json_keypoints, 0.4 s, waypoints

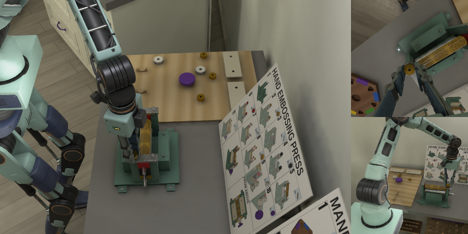R 440 -314 159, 1 0 -100, 31 95 0, 25. Base. Camera 575 -966 1046, -1 65 -76, 100 -2 -3
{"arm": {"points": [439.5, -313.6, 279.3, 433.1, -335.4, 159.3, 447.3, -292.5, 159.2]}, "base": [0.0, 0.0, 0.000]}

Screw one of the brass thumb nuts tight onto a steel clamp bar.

{"arm": {"points": [438.8, -314.2, 278.3, 432.1, -330.8, 158.3, 446.9, -298.7, 158.3]}, "base": [0.0, -0.3, 0.000]}
